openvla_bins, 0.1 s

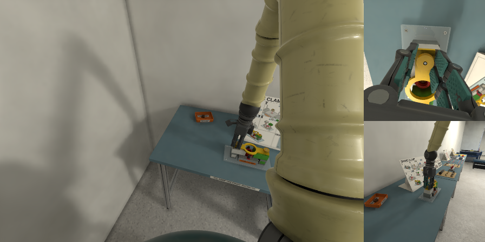R 301 117 789, 0 78 63, 52 -54 67, 32. Base. Camera 697, 0 -78 -63

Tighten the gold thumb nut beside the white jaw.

128 128 128 128 93 100 73 128 128 128
